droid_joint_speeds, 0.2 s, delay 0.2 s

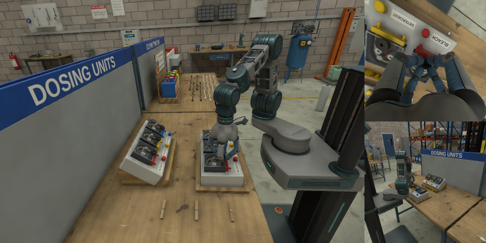R joints 59 -107 11 113 1 57 -25, 378 110 130, 0 -1 -100, 30 96 -1, 18, tips 0 -18 157, 19 0 157, 0 20 157, -18 0 156. Torso joints 578. Base. Camera 473 724 612, 9 -88 -46, -100 -8 -5

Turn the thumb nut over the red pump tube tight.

[0.38, -0.28, 0.24, -0.34, -0.06, 0.12, 2.01, 0.98, 0.000, 0.000, 0.000, 0.000, 0.000, 0.000, 0.000, 0.000, 0.000, 0.000, 0.000, 0.000, -0.004, 0.000, 0.000, 0.00]
